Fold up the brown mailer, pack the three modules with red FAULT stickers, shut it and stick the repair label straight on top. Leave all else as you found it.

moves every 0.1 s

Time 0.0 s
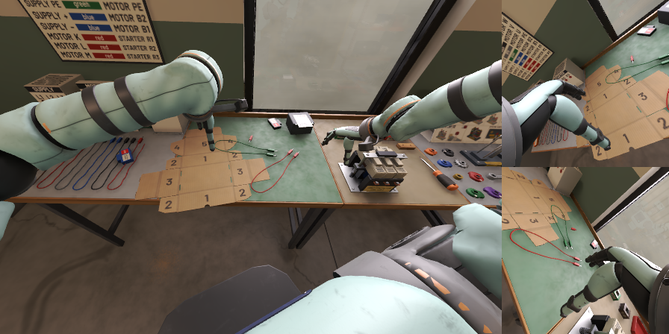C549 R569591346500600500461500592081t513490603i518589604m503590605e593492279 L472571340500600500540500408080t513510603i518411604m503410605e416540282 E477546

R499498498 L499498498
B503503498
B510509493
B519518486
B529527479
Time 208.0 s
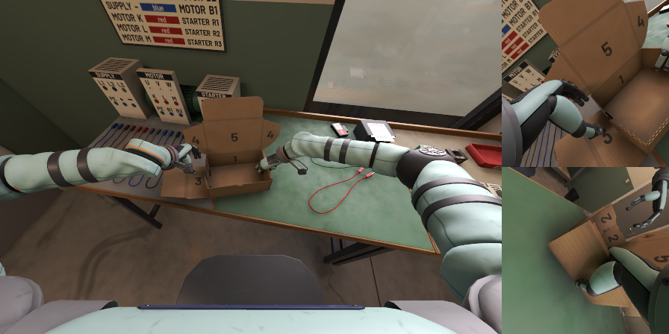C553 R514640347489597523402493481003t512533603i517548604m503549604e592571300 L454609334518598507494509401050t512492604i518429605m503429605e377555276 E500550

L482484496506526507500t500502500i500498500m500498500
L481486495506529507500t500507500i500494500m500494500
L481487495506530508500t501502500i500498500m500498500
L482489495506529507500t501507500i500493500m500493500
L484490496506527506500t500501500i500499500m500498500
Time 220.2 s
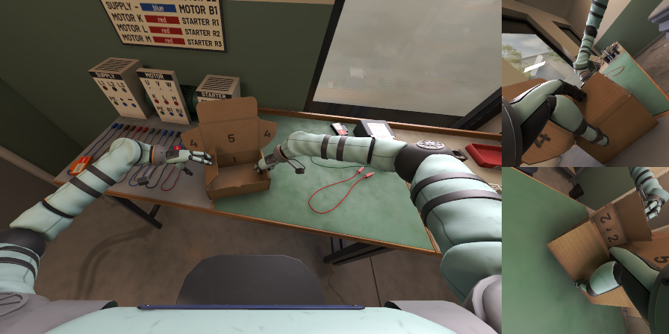C553 R513640347495597524402500481003t512532603i517548604m503548603e590568302 L457616334552585510417553484077t512506604i518416606m503417605e383589264 E500550

L517515503502500492500
L513514502501500496500t500497500i500501500m500501500
L511512502499500504500t500497501
L510510502498500511500t500490501i500506501m500504500
L508507503498500515500t501480502i499513502m500507500
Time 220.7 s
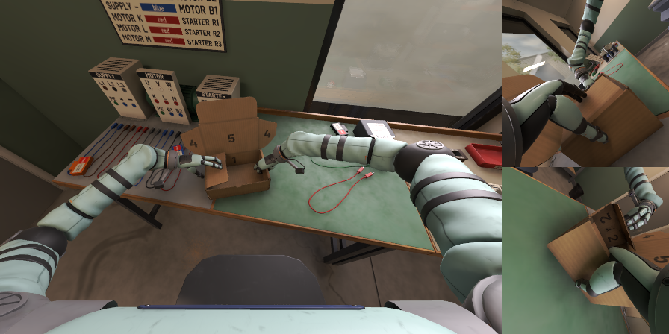C553 R513640347495597524402500482003t512532603i517548604m503548604e590568302 L464624336548587509414549484069t513500606i518419606m503419605e388594266 E500550

L506506505499500515500t501478501i499514502m500508500
L503506507501500513500t501475498i499517501m500509500e499485516
L503507507503499511500t499483499i500509500m500504500
L503512505505499510500t498488499i500504499
L503516501506500509500t498493499i500499499m500499500
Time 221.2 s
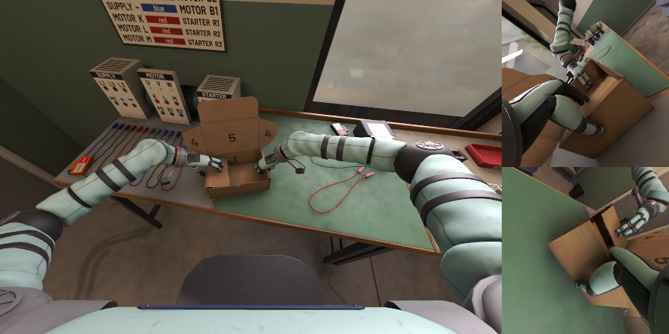C553 R513640348495597524402500482003t512532603i517547604m503548603e590569303 L464628339526595514405528484049t515491606i517431607m503427605e387588273 E500550

L502515500505500508500t498500499i500495499m500497500
L501512499503499508500i500495500
L500510499502499508500t501493499i500504499m500504500
L499508499502499508500t501497500i500505500m500504500
L498506499502499508500
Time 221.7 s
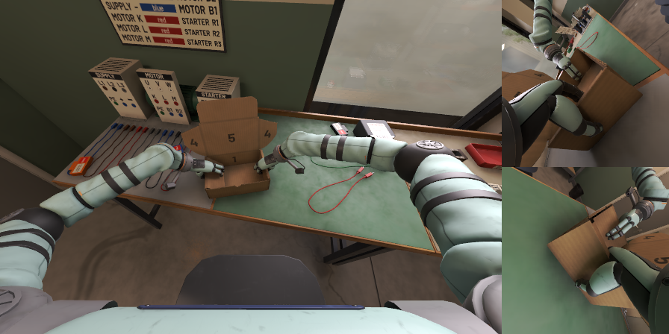C553 R513640347495597524402500482003t512532603i517547604m503548603e589568302 L463634338511597520402514484047t514489605i517429606m503429605e387587274 E500550

L498505499502499507500t501496500i500506500m500505500
L498504500501498507500t499495499i500504499
L498503500501498507500
L497504499500499506500t499495499i500505499m500504499
L497504499499499504500t499495500i500505500m500504500
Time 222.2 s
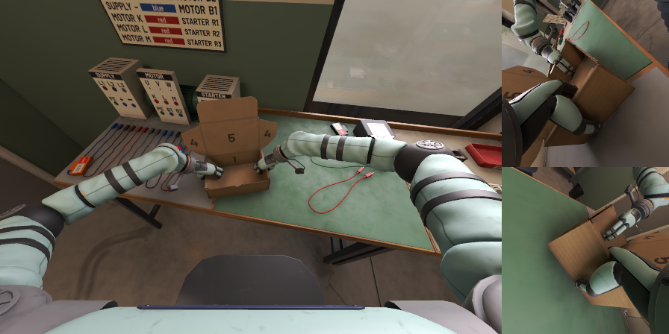C553 R513640347495597524402500482003t512532603i517547604m503548603e589568302 L461637338499598521402503482037t513484604i517434605m503434605e388586275 E500550

Rt505531482 L497502500499499503500t500496500i500505500m500504500
L497501500t500496500i500505500m500504500
L496501499500500501500t500496500i500505500m500504500
L495500499t500496499i500505499m500504499
L496499499t500495499i500506500m500505500
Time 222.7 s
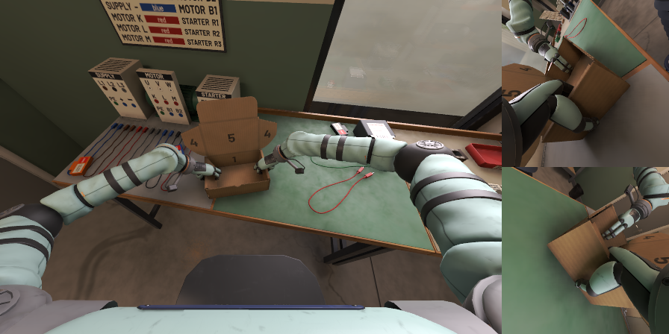C553 R513640347495597524402500482003t512532603i517547604m503548603e589568302 L460638337497598521402501481027t513478604i517437605m503438605e387585275 E500550

L496499499500501499500t500494499i500507499m500506499
L496499499500501498500t500495499i500508499
L496499499500500497500t500494499i500509499m500506499
L496499500501500497500t500494498i500510498m500507498
L497499500501501497500
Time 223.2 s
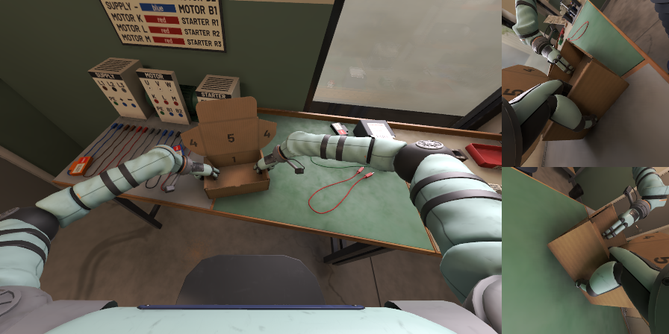C553 R513640347495597524402500482003t512532603i517548604m503548603e589568302 L459637337501598521402505482022t513473603i518438606m503438606e386586274 E500550

Lt500494498i500512497m500508498
L498499500500500499500t501493498m500509498
Lt501492498i500513497
Lt501491497m500509497
Lt501490497i499513497
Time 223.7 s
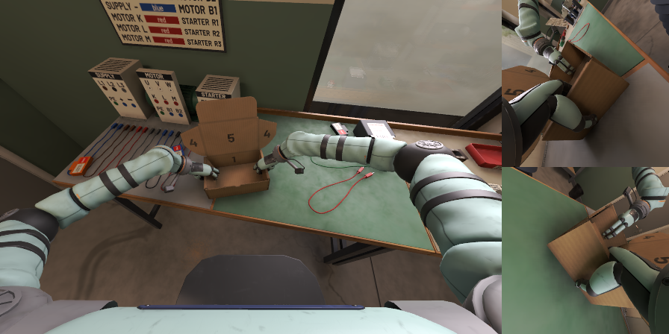C553 R512640347495597524402500482003t512532603i517548604m503548603e589568302 L459637337503598521402507483021t514473603i518439605m503439606e386586273 E500550

L500500500t501489497i499514497
L502500500t501488496i499515496m501510497
L503499500t501487495
L504500500t501489496i500511497m500506498
R501504499 L505500501500500501500t500495499i500502500m500501500
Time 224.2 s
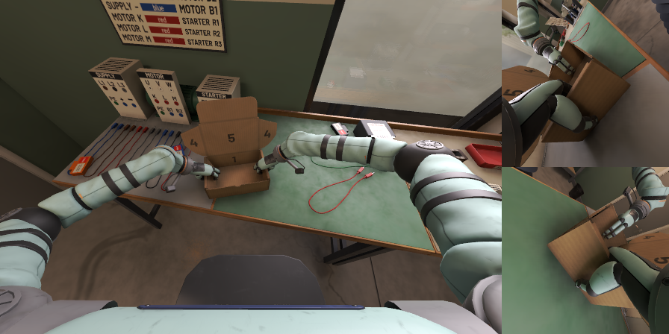C553 R513640347495597524402500482003t512532603i517548604m503548603e590568302 L460638337502598521402506483020t513475603i518443605m504443605e387586274 E500550

L505500501500499503500t500499500i500497501m499497501
L506500501499498506500t500499500i500496501m500496501
L506501501498498508500t500499499i500495500m500495500
L505501501498499507500
L503501501499499505500t501493499i500501500m500501500
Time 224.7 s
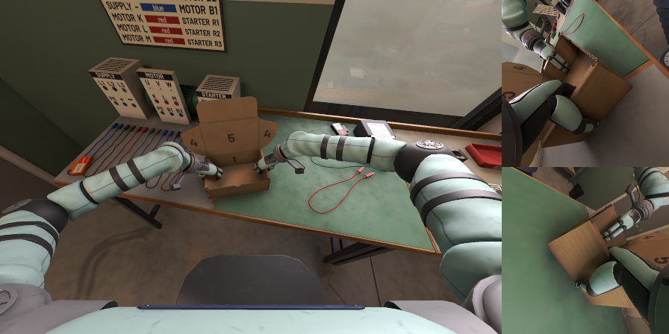C553 R513640347495597524402500482003t512532603i517548604m503548603e590568302 L461638338491598519402495480030t513481604i518437605m503438605e389585278 E500550

L501501500t500498501i500503500m500502500
L500501499500500500500t500489499i500509499m500505499
L499501499t502478493i499516495m500508497
L498500499500500499500t504466485i499523492m500512496
L498500499500501498500i499523492
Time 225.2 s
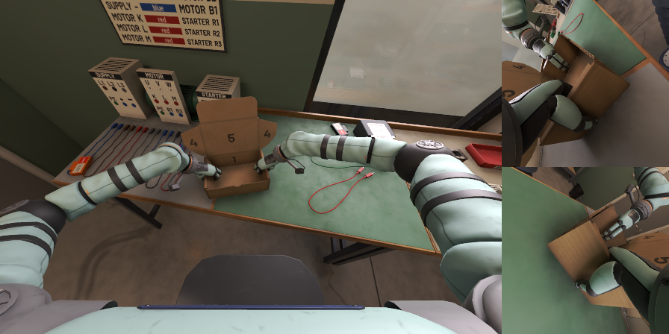C553 R513640347495597524402500482003t512532603i517548604m503548603e590568302 L460638338491598519402495480020t513475603i517443604m503442604e389585277 E500550

L498499499501501498500t504468485i500522492m501511496
L499498499501500498500t504470485m501509497
L500497499501500497500t504472486i500514494m500507498
L501497499501501496500i498514494m500506499
L501497499501501495500t503473486i498515494m500507498
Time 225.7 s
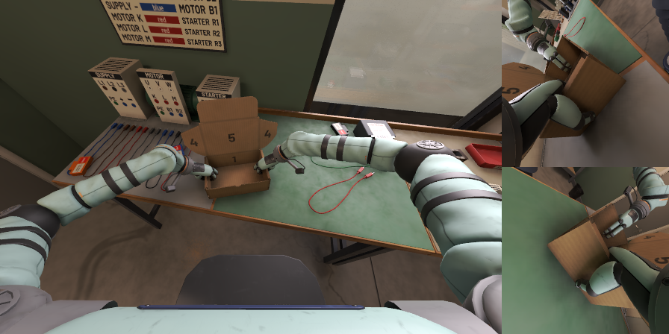C553 R513640347495597524402500482003t512532603i517548604m503548603e590568302 L458638337497598521402501481003t513467602i517451603m503450603e387585275 E500550

L501497499501502494500i499516493
L501497499501502493500m500508497
hold
hold
hold
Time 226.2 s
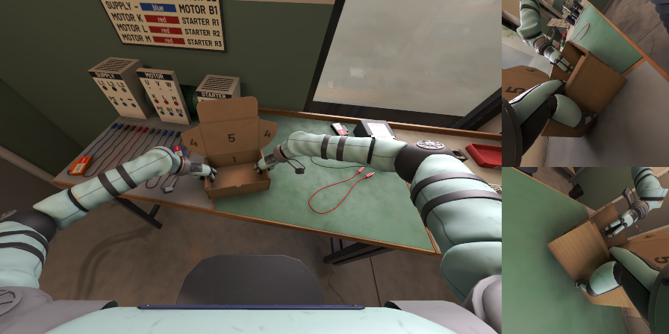C554 R513640347495597524402499481003t512532603i517548604m503548603e590568302 L458638337504597522402508483003t515468603i525452603m503451603e386586272 E500550

L502498499501500501500t501478489i492511495m501505497
L503498499502500503500t500486494i493509496m501503498
L504499499502500502500t500495498i498502499m500501499
L503501500501500501500t501501500i504500500m499500500
L503503500
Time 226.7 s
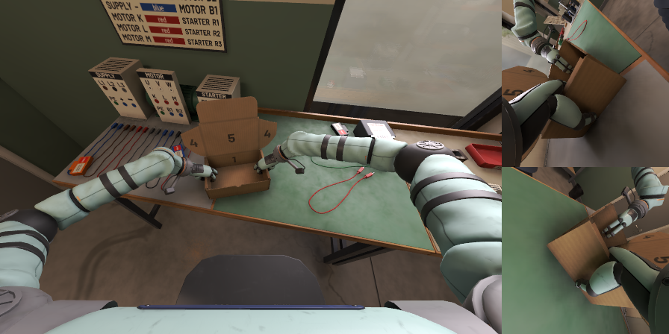C553 R513640347495597524402500482003t512532603i517547604m503548603e590568302 L459638337501597524402505483007t515470603i523451604m503450603e386586273 E500550

L502504500
L501504499t498503501i499499500m500498502
L501504499t498499500i494498501
Lt499494499i494501500m501499501
L501501500t500491498i495503499m501501499
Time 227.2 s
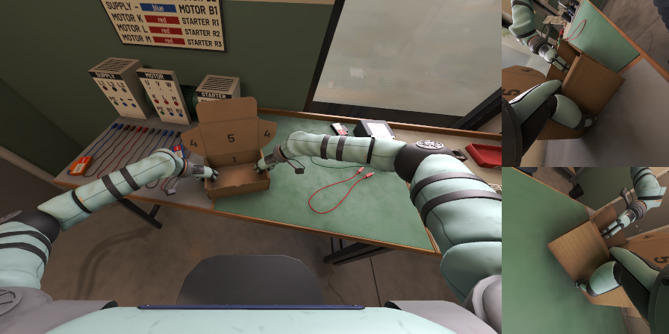C553 R513640347495597524402500482003t512532603i517548604m503548603e590568302 L459640337501597524402505483009t513471604i519450604m503449605e386587273 E500550

Li498504499
hold
Lt500493498i500501500
L501501500501500500500t500494498
R501503499 Lt500495499m500500501
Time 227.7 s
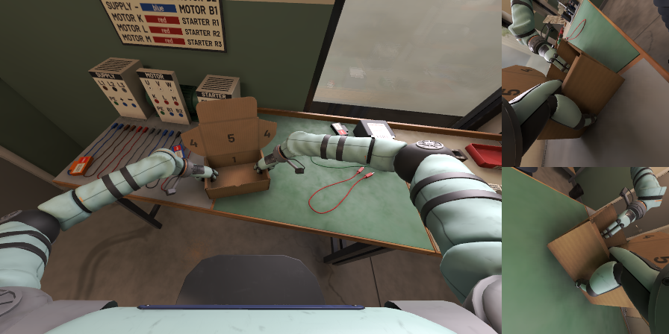C553 R513640347495597524402500482003t512532603i517548604m503548603e590568302 L459640337500597524402505482007t513471604i518452604m504450604e387587273 E500550

R501501499 L501499500t500496499i500499500
R501499499501500500500 L501497500
R501498499 L501497501t500497499m500499500
R501497500500502500500 L502497505501502500500t500499500i500499501
R502497502500505501500 L502497511500505500500
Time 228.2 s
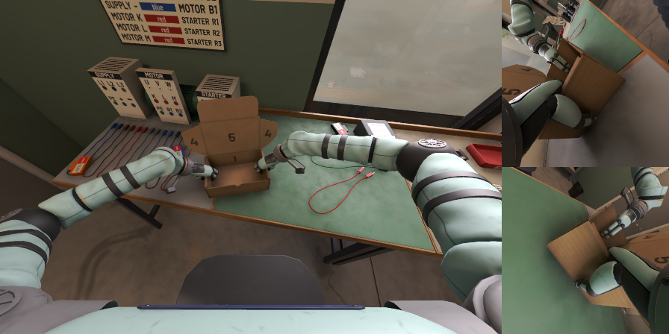C554 R513640347496597524401500483003t512532603i517548604m503548604e590567301 L459639338500597525401505484009t513471604i518450604m504449605e387586273 E500550

R502498503501507501500 L502497517500508500500
R503498504501508500500 L502498521501509500500t499501500i500499500
R503498505500508500500 L502498521501508500500i500499500
R501498502500505500500 L501498512500505500500
L501498503m500500501
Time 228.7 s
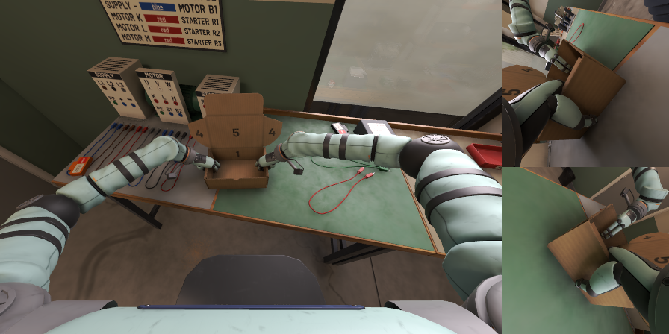C554 R514639349499597525400500496003t512532603i517548604m503548604e590565302 L460639347504597524400505497012t513474605i518449605m504449605e393586280 E500550

hold
hold
R501498499500501500500 L500498501500501500500
R501497500500503500500 L501498505500503500500
R501498500500503501500 L502499505t500499500
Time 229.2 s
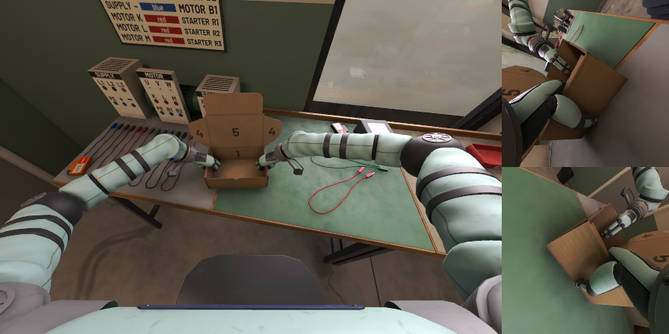C554 R515639350500597525400500499003t512532603i517548604m503548604e591564302 L460639349505597524400505500012t513474605i518449605m504449606e394586282 E500550

R501500499 L501501502501501500500
R500502499500501500500 L500502500
R499503498 L500502499
L500502499t500498500
R500501499
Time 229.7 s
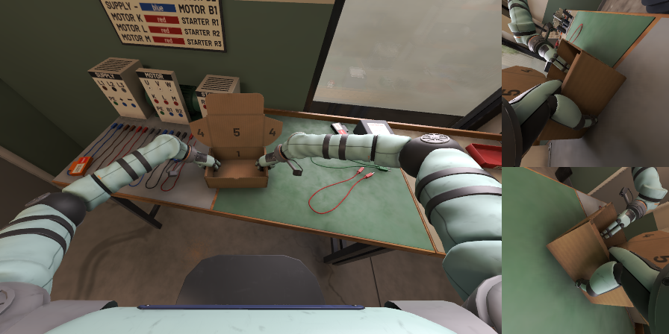C554 R515640350500597524400500500003t512532603i517548604m503548604e590565302 L460640350505597524400505500012t512474605i518449605m504449606e395587282 E500550

hold
hold
R500499499 L500499500
Lt500498499
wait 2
R500498499 L500498499t500498499
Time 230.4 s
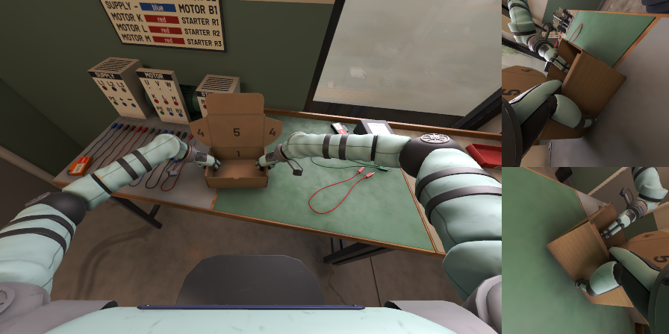C554 R515640350500597524400500500003t512532603i517548604m503548604e590565302 L460640350505597524400505500012t513473604i518449605m504449606e395587282 E500550

hold
R500499499
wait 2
Rt503523489i500487494m501494497 Lt501500500i500498500m500498500
R500500499t501507498i500496499m500498500 L501500498
Rt500499500i500501500m500501500 L501501498t501502500i500497500m500497500
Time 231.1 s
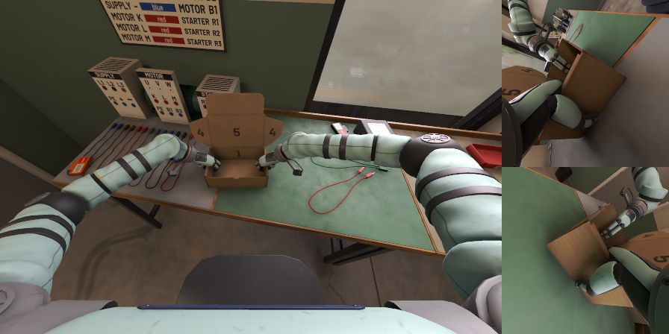C554 R515640350500597524400500500004t512532603i518548604m503549604e590565302 L460640350505597524400505500013t513474604i518447605m504448606e395587282 E500550

Rt500499500i499501500m500501500 Lt500502500
Rt500501500i499500500m500500499 L500499499t500503500i500497500m500497500
R501498499t500501500i499500500m500500499 L500497499t500503500i500497500m500497500
R501496499t500497499i500504500m500504500 L500496499t500503500i500497500
R500494499t500489500i500511500m500511501 L500494499t500504500i500496500m500496499
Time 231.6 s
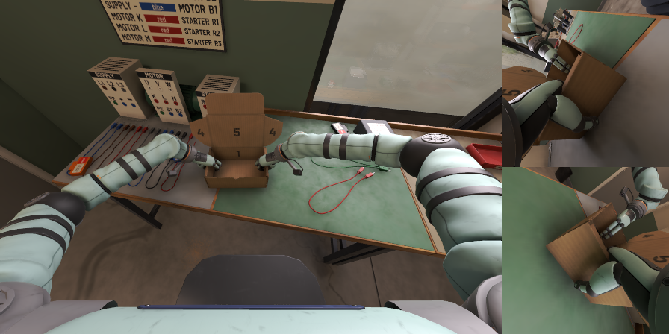C554 R515639350500597524400500500009t512529604i517550605m503551604e590564302 L460639350505597524400505500021t513477604i518443605m504444606e395586282 E500550

R500490498t501492500i501507500m500506501 L500490499
R500484498t501491501i501509501m500508501 L501485499t500505500i500495500m500495500
R500478499i501504501m501503501 L501479499t500503500i500498500m500497500
R500470499t500492501i500508501m501507501 L500472499t500506500i500495500m500494500
R503465499499502500500t500497500i500502500m501502500 L497466498t500503500i500498500m500497500
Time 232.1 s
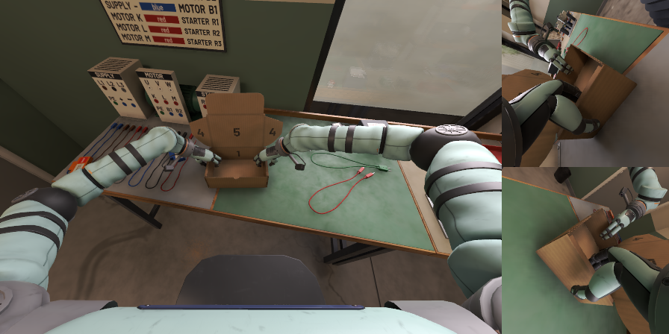C554 R515630350500597525400500500031t513518604i518562606m503561605e593558302 L460630350505597525400505500031t513483604i518438605m504438605e392582283 E500550

R515468501497509501500t500492500i500507500m500507500 L487466497499498500500t500508500i500492500m500493500
R530473503494519503500t500498500i500501500m500502500e521474490 L473470496499494500500t500503500i500497500m500498500
R551476505490532504500t500493500i500506500m500507500 L451473496499490501500t500508500i500493500m500493500
R565479507487542505500t500498500i500502500m500502500 L435477497498486502500t500502500i500498500m500498500
R562483506488541505500t500493500i500507500m500507500 L439485504497484502500t500507500i500493500m500493500
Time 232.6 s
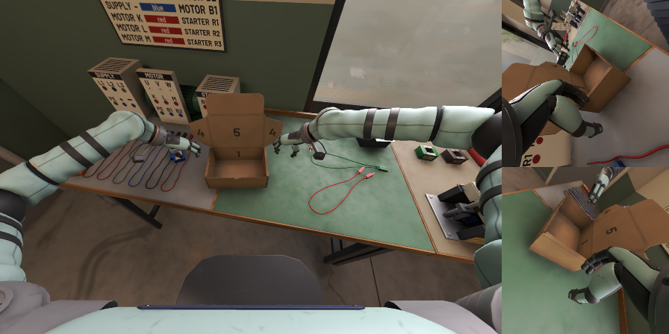C554 R536616352502599510411498545045t513511604i518568606m503568605e606543294 L439615349500597523401504486047t512490604i518431605m504431605e380570275 E500550

R550487505490532504500t500489500i500511500m500511500 L451493517497485501500t500511500i500490500m500489500
R527493504494518502500m500510500 L461503540498485501500t500514500i500486500m500486500
R508499502i500506500 L469511553498486502500
R501500501 L480516542498491502500
L489518524500496502500
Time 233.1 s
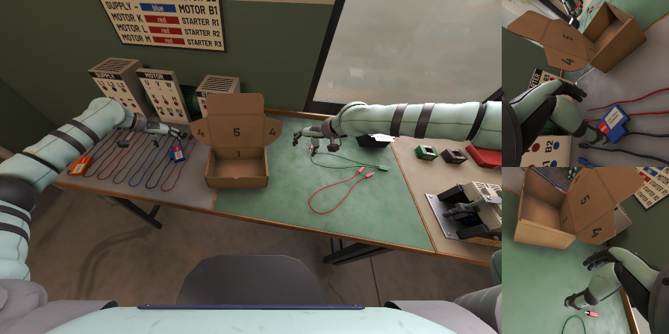C554 R549613353500600500429500570066t513501604i518579606m503578605e612538289 L419618367494598517408501462075t512504604i518416605m504417605e385570282 E500550

L495518511501498501500
L498516504
L500509500
L501502500
hold
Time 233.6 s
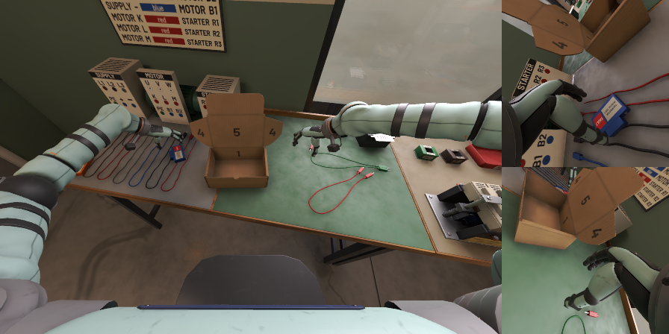C554 R549613353500600500429500570066t513500604i518579606m503578605e612538289 L417625371493598518408500460076t512505604i518416605m504417605e389574285 E500550

hold
hold
hold
L500497497
R501498498 L500497497
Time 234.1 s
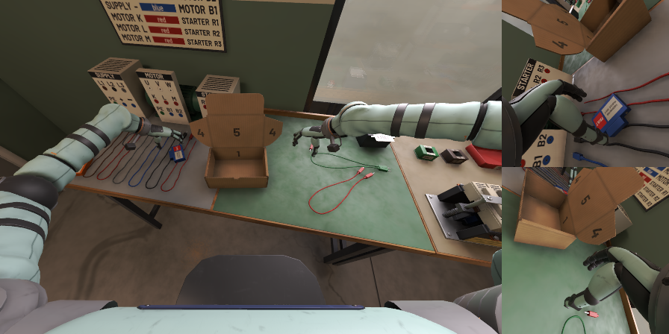C554 R549613353500600500429500570066t513500604i518579606m503578605e612538289 L417625371493598518408500460076t512505604i518416605m504417605e389573284 E500550

hold
hold
L501500499
L500509500500501500500
L498519500500502500500i500501500
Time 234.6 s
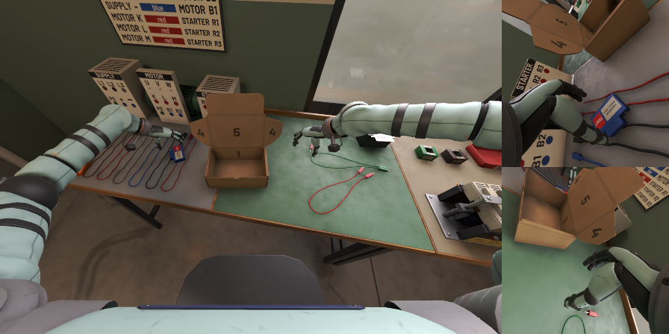C554 R549613353500600500429500570066t513500604i518579606m503578605e612538289 L417627371493598518408500461076t512505604i518416605m504417605e389574285 E500550

L498522500
L499522500t500499500m500501500
L500520499t500494501i500503501m500502500
L501517498t500497500i500503500m500503500
L500510498t500495500i500505500m500505500
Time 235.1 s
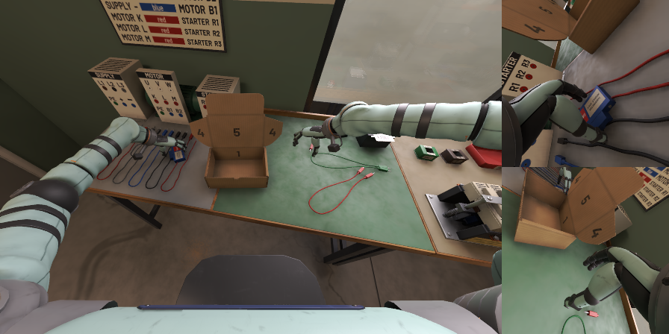C554 R549613353500600500429500570066t513500604i518579606m503578605e612538289 L416639371493598518408500462070t513501605i518419606m504418605e394580286 E500550

L500503499m500505500
Lt500496500i500504500m500505500
Lt500499500i500501500m500501500
Lt500494500i500504500m500502500
Lt500499500i500501500m500502500
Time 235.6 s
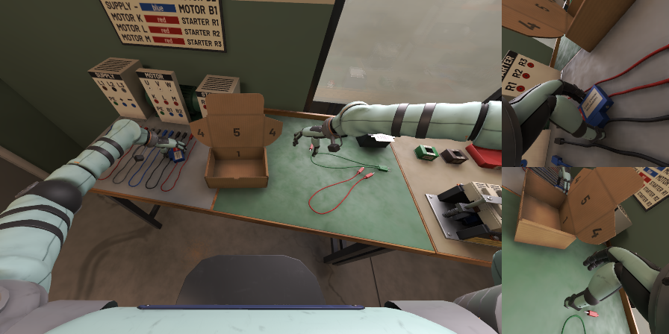C554 R549613353500600500429500570066t513500604i518579606m503578605e612538289 L416640371493598518408500462060t513496605i518424605m504423605e395581286 E500550

Lt500496500i500504500m500505500
Lt500501500i500499500m500505500
Lm500501500
Lt500492500i500504500m500501500
Lt501483499i500510500m500503500
Lt501477498i500514500m500506500
Lm500507499
Lt501479498i499515499m500510499
hold
Lm500509499
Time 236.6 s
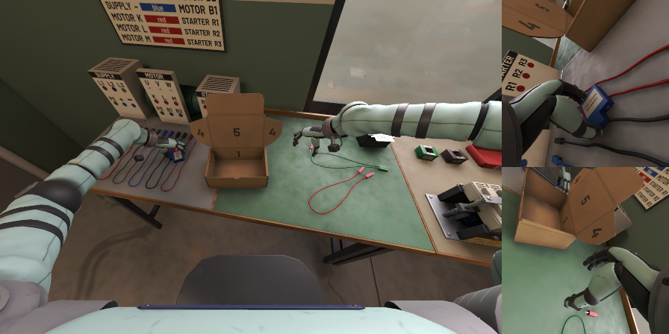C554 R549613353500600500429500570066t513500604i518579606m503578605e612538289 L416640371493598518408500462054t513494605i518427606m504426605e395581286 E500550

hold
L501496498
L501492498
L500486499
L500483499500501500500
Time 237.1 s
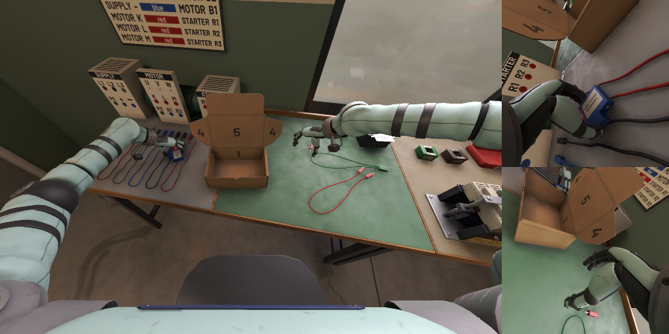C554 R549613353500600500429500570066t513500604i518579606m503578605e612538289 L416637371493598518408500462054t513494605i517427605m504427605e394580286 E500550

L500487499
hold
hold
hold
hold
L501480497e492489500
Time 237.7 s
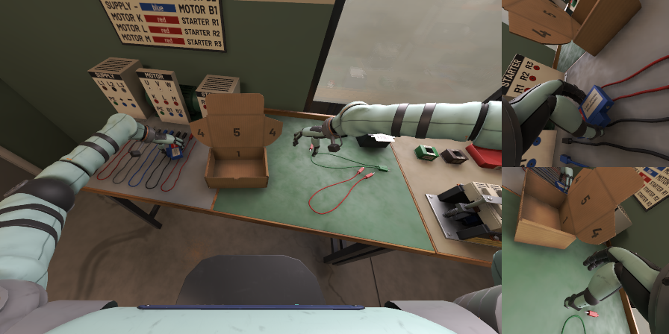C554 R549613353500600500429500570066t513500604i518579606m503578605e612538289 L416635371493598518407500462054t513494605i517427605m504427605e393578286 E500550

L502462496
L503459493500501500500
L506464488500502500500
L515471471500504500500
L525478454500505500500
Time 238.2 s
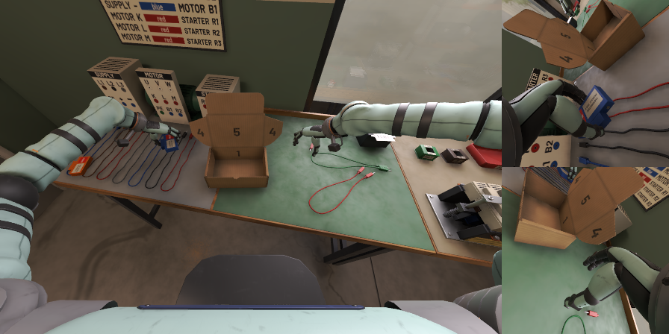C554 R549612353500600500429500570066t513500604i518579606m503578605e612538288 L420616365493598518406500465054t513494605i517427605m504427605e383569280 E500550

L531486450500506500500
L536492455499507499500t500478497i500514499m500506499
L544497467499507499500
L552499479499507499500
L558499487499507499500
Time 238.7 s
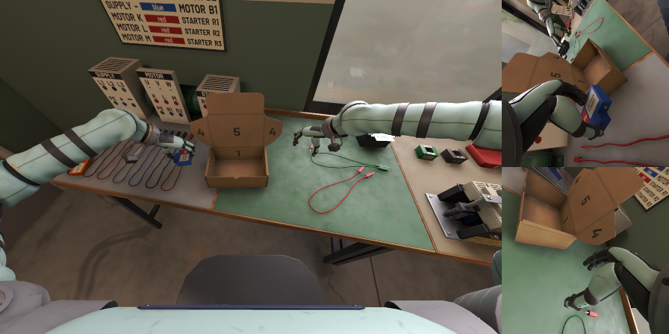C554 R549612353500600500429500570066t513500604i518579606m503578605e612538289 L442613345495598519403500477053t512493605i518426605m504429605e379567275 E500550

L562499492500507500500
L563498497500508500500
L562499502500508499500
L564502505500508499500
L566504507500508499500
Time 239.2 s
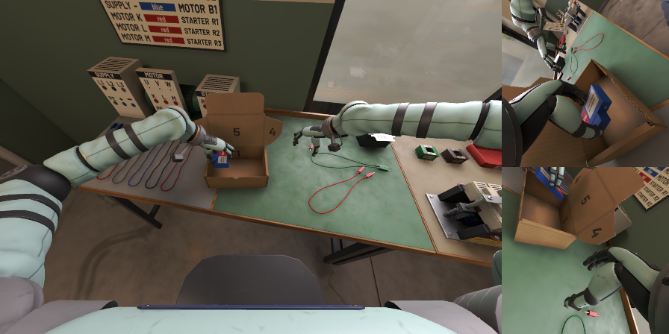C554 R549612353500600500429500570066t513500604i518579606m503578605e612538289 L476614344498598519400500491053t511493605i518426605m504429605e396573292 E500550

L557507508501507500500t503479497
L544511506501505500500
L526520502
L512529499
L504535499
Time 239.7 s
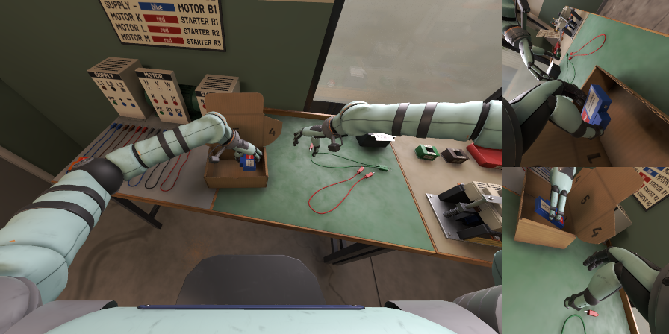C554 R549612353500600500429500570066t513500604i518579606m503578605e611538289 L497624347499598519400499499053t512493604i518426605m504429605e414580299 E500550

L501537499
L500530499
L499520499t501484499i500512500m500504500
L499512499t500495500i500504500m500501500
L499507499t500501500i500498500m501500500
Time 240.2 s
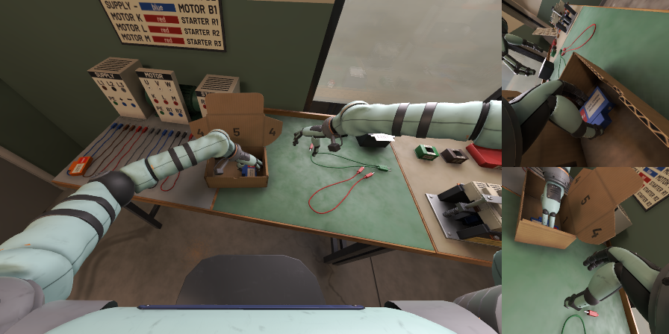C554 R549612353500600500429500570066t513500604i518579606m503578605e612538289 L498637347500598520400501498052t512493604i518428605m503428605e417587296 E500550

L499507499t500501500i500497500m500499500
Lt500501500i500497500m501497500
Lt500501500i500497500m501496501
Lt500506500i500494500m501492502
Lt500507500m501489502
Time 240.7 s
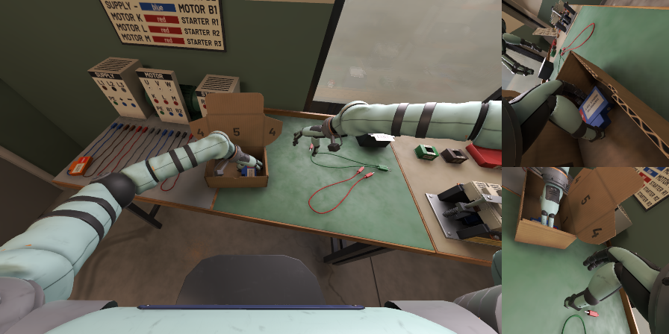C554 R549612353500600500429500570066t513500604i518579606m503578605e612538289 L498639347500598520400501498061t512497604i518422605m504425604e418588296 E500550

Li500497500m500492501
Lt501502500m500497500
Lt501499500m500501500
hold
Lt500499500
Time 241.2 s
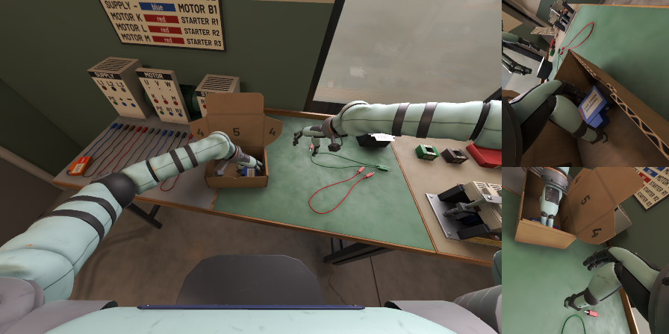C554 R549612353500600500429500570066t513500604i518579606m503578605e612538289 L498639347499598520400500498069t513502604i518419605m504420605e418588296 E500550

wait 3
L499499499
hold
L499499499
hold
hold
L499488499
L499477499t500501500i500499500m500499500
